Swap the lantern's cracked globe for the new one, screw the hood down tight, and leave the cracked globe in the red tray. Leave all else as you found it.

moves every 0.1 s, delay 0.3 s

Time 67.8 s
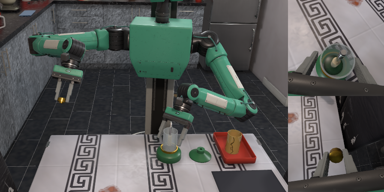C526 R420639513484579441403477496030e372615616 L526678504464576446417500556080e622675571

L541489518502498499500
L547494507503496498500
L549498498504495498500
L546506493504494498500
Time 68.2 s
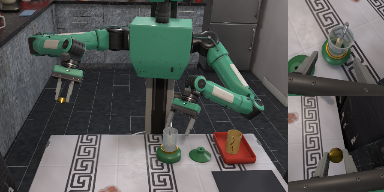C526 R420639513484579441403477496030e372615616 L536673515464576446417500556080e632674576

L539513491504494498500
L524517491503496499500
L509516493502497499500
L501509497
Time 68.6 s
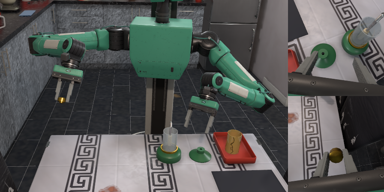C526 R420639513484579441403477496030e372615616 L556673514470580448413500550080e646669584

L500502500
hold
hold
hold
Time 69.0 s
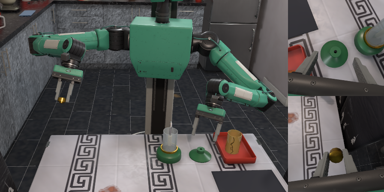C526 R420639513484579441403477496030e372615616 L562679511473582449411499546080e649669587

hold
L499499500
hold
hold
hold
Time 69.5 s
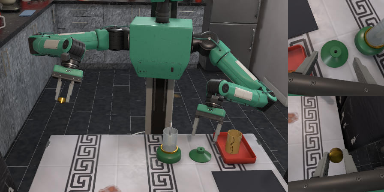C526 R420639513484579441403477496030e372615616 L563679511474582449411500546080e649669587

L498506497500500500480
L496514492
L495519489
L495519488
L496517490499500500500
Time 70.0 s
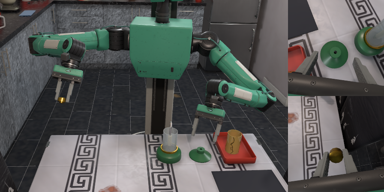C526 R420639513484579441403477496030e372615616 L562680510474582449411500546077e648670586

L496513493
L498507496
hold
hold
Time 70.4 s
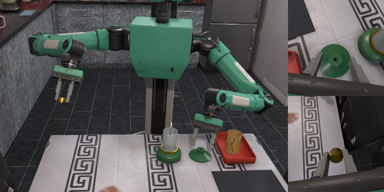C526 R420639513484579441403477496030e372615616 L560688505474582449411500546060e645673586

hold
hold
L500499501500500500464
hold
hold
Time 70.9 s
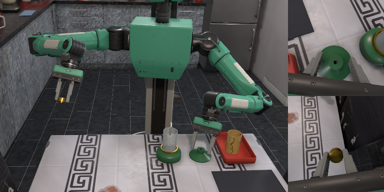C526 R420639513484579441403477496030e372615616 L559690504474582449411500546060e644674586

hold
L500497501
L500488501500501500500
L499477501500502500490
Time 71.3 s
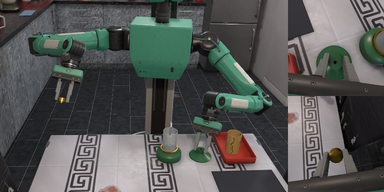C526 R420639513484579441403477496030e372615616 L559690504474582449411500546031e644674586

L499465501500502500500
L499455501500502500500
L498449501500503500500
L497448501500504500500
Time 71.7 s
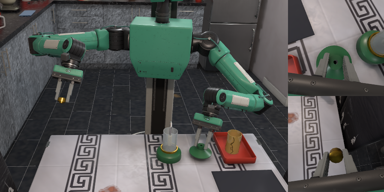C526 R420639513484579441403477496030e372615616 L559684504473582449412500547031e644672584

L495448501500504500500
L490450501500504500500
L478459500500504500500
L468471500500503500500
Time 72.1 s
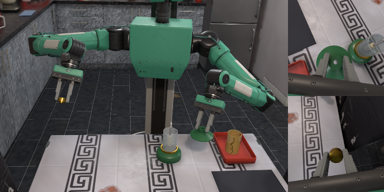C526 R420639513484579441403477496030e372615616 L557663504470582451414500551031e642664577

L469484499500502500500
L477493500500502500500
L489498500
L497499501
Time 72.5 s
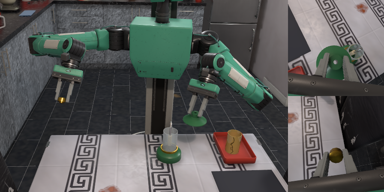C526 R420639513484579441403477496030e372615616 L547647504468582452417500556031e633656566

hold
hold
L493499500
L484499500
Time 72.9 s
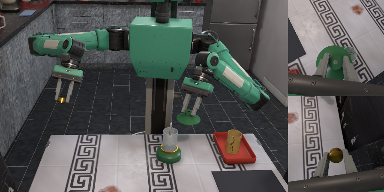C526 R420639513484579441403477496030e372615616 L542647504467582453418500557031e628655563

L474499500
L469499500e472502488
L472501499
L478503500
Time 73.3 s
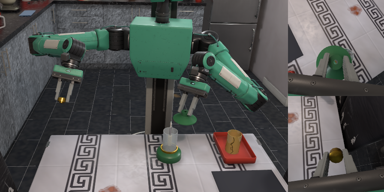C526 R420639513484579441403477496030e372615616 L538647504467582453418500557031e625655561

L489507501499500501500
L497510501
hold
L501501501
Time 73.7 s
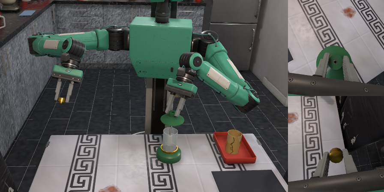C526 R420639513484579441403477496030e372615616 L526648503467582453418500557031e615655557

hold
hold
hold
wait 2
L502499501
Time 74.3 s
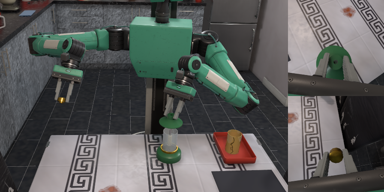C526 R420639513484579441403477496030e372615616 L526650503467581452418500557031e615657558

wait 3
L501500501
L500502501
L500504501
L500505501
L501505501
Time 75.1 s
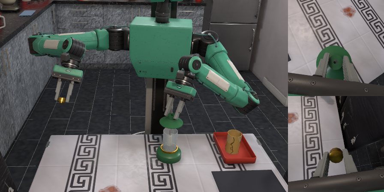C526 R420639513484579441403477496030e372615616 L526651503467581452418500557031e616657558

L501504501
L501504501
L501504501
L501504501
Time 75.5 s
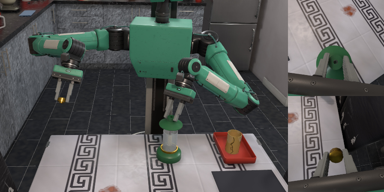C526 R420639513484579441403477496030e372615616 L526653503467582452418500557031e616659559

L501505501
L501505501
L501505501
L500504501
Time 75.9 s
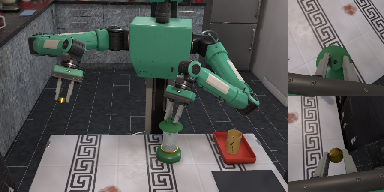C526 R420639513484579441403477496030e372615616 L526655503467581452418500557031e617660560

L500504501
L501504501
L501504501
L501504501
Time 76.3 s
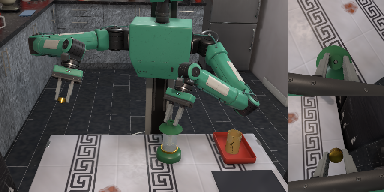C526 R420639513484579441403477496030e372615616 L526658503467581452418500557031e617661560

L501505501
L501505500
L501505501
L501503501
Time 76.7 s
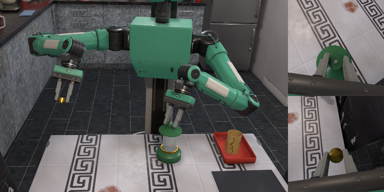C526 R420639513484579441403477496030e372615616 L526660503467581452418500557031e618662561

hold
hold
R511499500502499500500 L501500501500500500540
R523499499504497500500 L502500502500500500540
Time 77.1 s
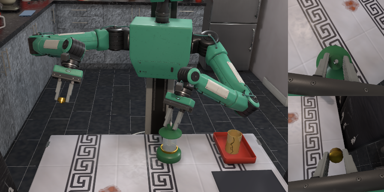C526 R420639513484579441403477496030e372615616 L526662503467581452418500557031e618663562

R537499497506496500500 L507498510498501502540
R546499497507496500500 L513495520495502504540
R552498497508495500500 L521494531492504506536
R554498497509494500500 L526497537490505508500
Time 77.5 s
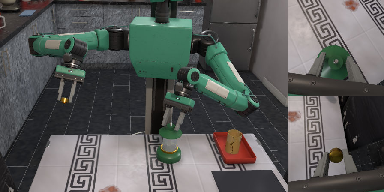C526 R425639512485581443403477493030e374615613 L526663503467582452418500557059e618663562

R554499497509494500500e534489463 L528512532488506509500
R553499497509494500500e534491466 L525528521488506510500
R552499497508494500500 L513540506489506510500
R552500496508494500500 L501543495489506509500
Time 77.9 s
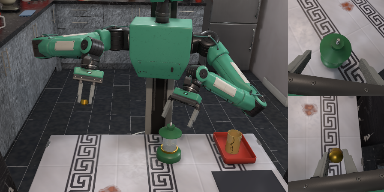C526 R446639510490587452404479483030e385612598 L534661515458573446421499561110e633668572

R551500496509495500500 L495536491491504506500
R551499497509495499500 L494524493494503504500
R551500497508494499500 L495511497497502503500
R551502497508494500500
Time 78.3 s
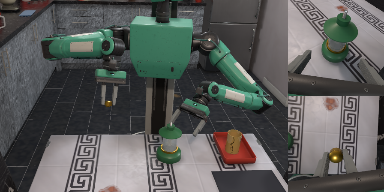C526 R469640508493593463406482472030e400609583 L540676519443556439427499568110e648677594

R551503498509494500500 L499499500
R551505498509494499500
R550507497508495499500
R550509497508495500500
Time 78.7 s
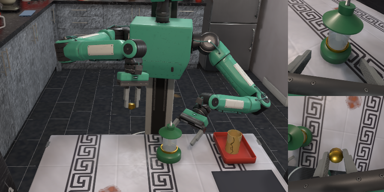C526 R491640505497597476408488462030e419607571 L539683516439550438429500570110e648680598

R548511498508494500500
R544512498508495499500
R533509499506496499500
R522505500503497500500
